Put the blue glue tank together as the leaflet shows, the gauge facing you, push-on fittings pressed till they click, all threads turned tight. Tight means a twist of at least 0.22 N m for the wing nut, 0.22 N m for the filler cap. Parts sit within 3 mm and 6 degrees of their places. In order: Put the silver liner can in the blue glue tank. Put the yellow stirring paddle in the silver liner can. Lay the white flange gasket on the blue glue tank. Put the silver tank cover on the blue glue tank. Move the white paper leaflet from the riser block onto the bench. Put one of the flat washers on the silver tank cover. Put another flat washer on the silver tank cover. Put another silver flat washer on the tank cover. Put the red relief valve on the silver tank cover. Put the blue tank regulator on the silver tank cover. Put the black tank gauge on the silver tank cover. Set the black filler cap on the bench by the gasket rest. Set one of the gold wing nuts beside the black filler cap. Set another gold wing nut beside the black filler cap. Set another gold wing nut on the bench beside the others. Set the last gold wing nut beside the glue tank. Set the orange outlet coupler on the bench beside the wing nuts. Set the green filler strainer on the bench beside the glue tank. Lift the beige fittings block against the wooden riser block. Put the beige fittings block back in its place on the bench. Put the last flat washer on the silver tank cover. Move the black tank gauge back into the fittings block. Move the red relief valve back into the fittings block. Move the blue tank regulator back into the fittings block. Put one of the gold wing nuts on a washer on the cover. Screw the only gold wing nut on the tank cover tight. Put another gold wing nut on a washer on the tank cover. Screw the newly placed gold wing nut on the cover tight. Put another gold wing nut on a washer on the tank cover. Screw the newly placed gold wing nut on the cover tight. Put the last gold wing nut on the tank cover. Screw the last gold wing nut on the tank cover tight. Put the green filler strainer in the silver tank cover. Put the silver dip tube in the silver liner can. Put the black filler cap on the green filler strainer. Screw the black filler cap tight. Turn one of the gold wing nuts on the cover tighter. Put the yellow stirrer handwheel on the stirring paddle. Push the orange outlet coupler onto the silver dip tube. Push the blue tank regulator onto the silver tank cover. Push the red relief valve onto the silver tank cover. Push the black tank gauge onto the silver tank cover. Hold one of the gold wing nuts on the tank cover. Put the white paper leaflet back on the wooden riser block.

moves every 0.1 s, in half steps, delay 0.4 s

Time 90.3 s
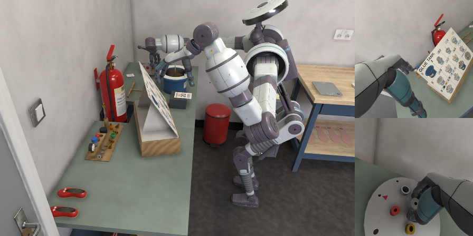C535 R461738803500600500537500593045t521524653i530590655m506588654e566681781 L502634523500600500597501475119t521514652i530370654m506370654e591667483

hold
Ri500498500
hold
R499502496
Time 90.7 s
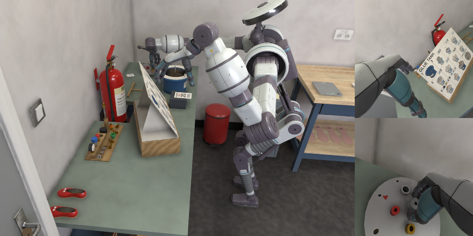C535 R461739803500600500537500593044t521527653i530592654m506589654e566681781 L502634523500600500597501475119t521514652i530370654m506370654e591667483

R496502493t500501500i500497500m500499500
R496502493t500504500i500494500m500495500
hold
Rt500504500i500494500m500495500
Rt500504500i500494500m500495500
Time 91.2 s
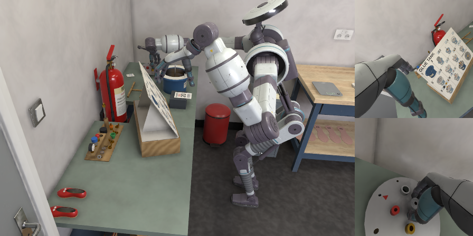C535 R461738802500600500537500593042t521527653i530589655m506589654e566681781 L502634523500600500597501475119t521514652i530370654m506370654e591667483

R500502500500498500500t500504500i500497500m500495500
Rt500504500i500499499m500495500
Rt500499500i500497499m501500500
R500502498t501514497i500487497m500496499
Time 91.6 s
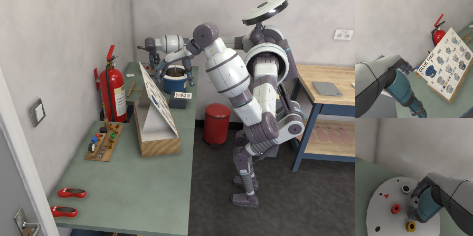C535 R460738801500600500537500593034t521530653i530584655m506585654e566681780 L502634523500600500597501475119t521514652i530370654m506370654e591667483

Rt502528491i500478493m501491496
Rt504539485i499471490m500486495
Rm501487495
Rt504538485i499472490m501487495
hold
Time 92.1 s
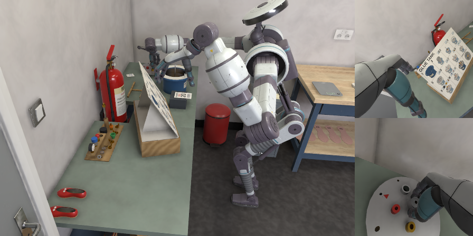C535 R461738802500600500536500593027t522534653i530581655m506581655e566681780 L502634523500600500597501475119t521514652i530370654m506370654e591667483

hold
R500482500
R500462498500498500500
R502436491500486500500
R508418482500472500500
R515408469500464500500e536468544
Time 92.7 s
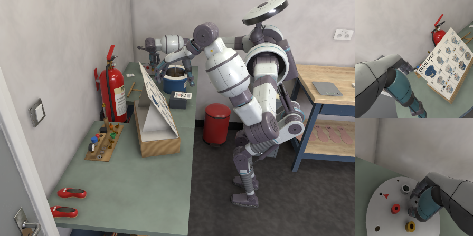C535 R461738801500600500536500593024t522536653i532580655m506580654e566681780 L502634523500600500597501475119t521514652i530370654m506370654e591667483

R517418463500460500500e540470543
R517436461498460500500e542476541
R515448463498460500500e541482537
R516454465498460500500e536482534
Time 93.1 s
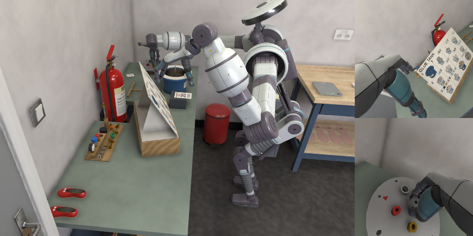C535 R461728799500600501524499597024t521536653i532580655m506580654e568678784 L501634524500600500597500475119t521514652i530370654m506370654e591667483

R514454465500460500500e535482530
R514458467500460500500t507538485i497473489m500486494e532482527
R513462470498460500500e534486526
R511464472498460500500e533486524
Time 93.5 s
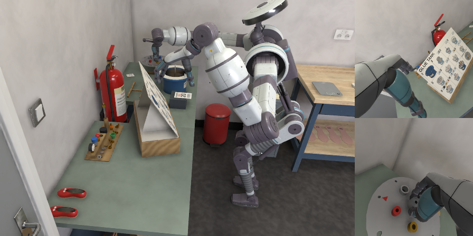C535 R464717792500600500499500600024t520536653i532579655m506580654e576673792 L502634523500600500597500475119t521514652i530370654m506370654e591667483

R512466474498460500500e533486524
R512466474498460500500e533486523
R512468474500460500500e530486521
R510468475500460500500e530488519
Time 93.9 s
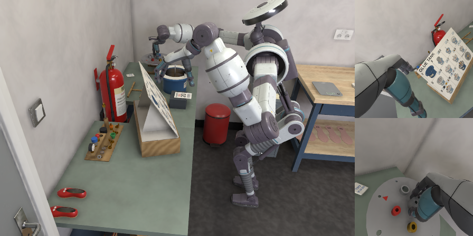C535 R467710785500600500468500595024t521535653i532580655m505578654e583670798 L502634523500600500597501475119t521514652i530370654m506370654e591667483

R510470477498460500500e532492519
R511470479498460500500e529490517
R511470479498460500500e529488517
R510472477500460500500e527488516
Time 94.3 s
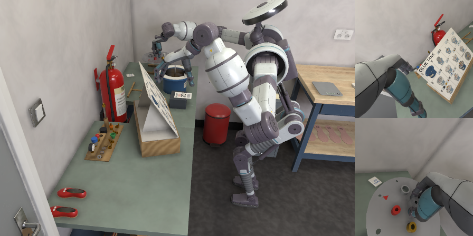C535 R469705780500600501442499582023t521535653i531580655m505578654e590668803 L502634524500600500597500475119t521514652i530370654m506370654e591667483

R511470477500460500500e526492514
R509470477498460500500e524490512
R509472479498460500500e521490511
R511474479498460500500e521492511
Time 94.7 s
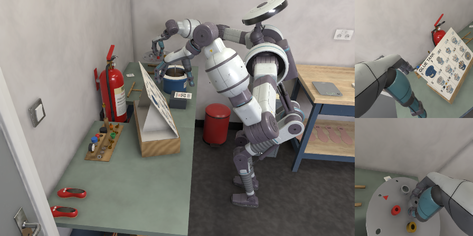C535 R471701775500600500421500562023t521535653i531580655m505578654e596666806 L502634524500600500597500475119t521514652i530370654m506370654e591667483

R511474479498460500500e517494508
R511474479500460500500e514494507
R509472477500460500500t507538484i498472489m502489495e510490506
R510472477498462500500
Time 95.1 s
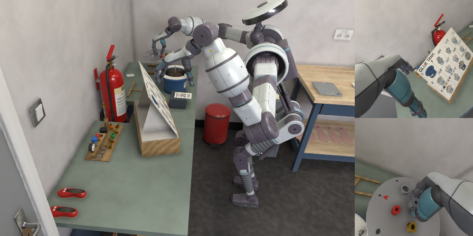C535 R473696770500600500407500537023t521535653i531580655m505578654e600665809 L502634523500600500597500475119t521514652i530370654m506370654e591667483

R510472477498462500500
R510472477498460500500
R510474477500460500500
R510474475500460500500
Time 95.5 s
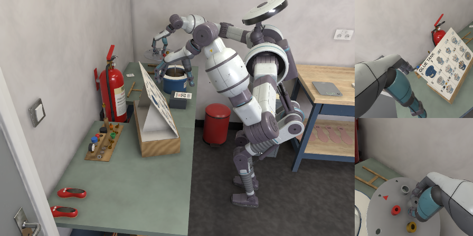C535 R475693766500600500400500509023t522535653i532580655m505578654e603663810 L502634524500600500597500475119t521514652i530370654m506370654e591667483

R512474474500460500500
R511474472498460500500
R511474472498460499500e491494496
R513472470500460498500e484492494
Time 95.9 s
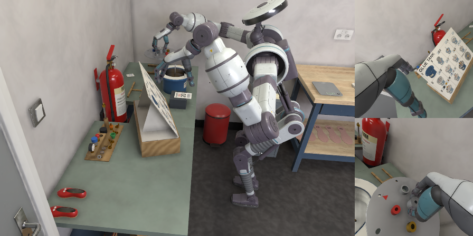C535 R477689761500600500402500481023t522536653i533580655m506578654e604663810 L502634524500600500597500475119t521514652i530370654m506370654e591667483

R514472467500460500500e482494492
R514474465500460500500e477500490
R516472465500460500500e474498488
R516474459500460500500e472498487
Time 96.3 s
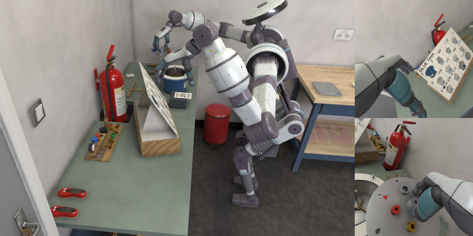C535 R478686756500600500410500457023t522536653i533580655m506578654e602663810 L502634523500600500597500475119t521514652i530370654m506370654e591667483

R518474456500462500500e472496487
R521478451500462498500e471500485
R521482445500460498500e469500483
R524498440500460498500t507538485i496471488m501488495e471508483
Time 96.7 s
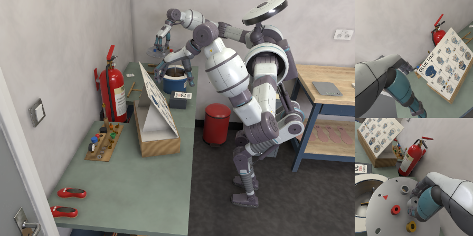C535 R481682750500600500426500433023t522536653i533580655m506578654e598663808 L502634523500600500597500475119t521514652i530370654m506370654e591667483

R524516440500460500500e473516482
R519536454500464500500e480522485
R511542472500470500500e484522488
R508530490500484498500t503539484i502472489e494518493
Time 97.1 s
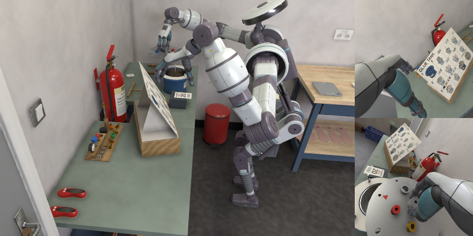C535 R485678739500600500451500413023t522536653i533580655m506578654e593663805 L502634523500600500597500475119t521514652i530370654m506370654e591667483

R503506497t499539484m501491496e497506497
Re500496500
Rt497539484
R505492497500498500500
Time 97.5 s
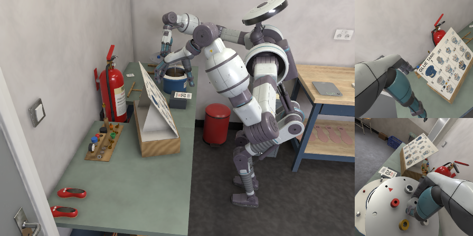C535 R489687730500600500473500404023t529535653i526580655m506576653e588667802 L502634523500600500597500475119t521514652i530370654m506370654e591667483

R517494487502492500500
R535496476502486501500
R547496467501482504500
R553496466501480504500
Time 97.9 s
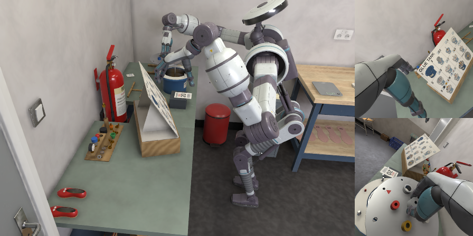C535 R489687730500600499473499404024t526535653i529580655m506578654e588668802 L502634523500600500597500475119t521514652i530370654m506370654e591667483

R551494466500480502500e510500506
R547496467500480502500e507500504
R533502477500486502500e505502503
R519508487500492500500e504506501
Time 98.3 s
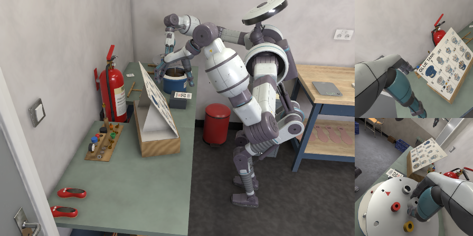C535 R496688726498600501483500401024t524535653i530580655m506580654e589669802 L502634523500600500597500475119t521514652i530370654m506370654e591667483

R507506496t501538485m500487495e502500501
R503498497
hold
hold
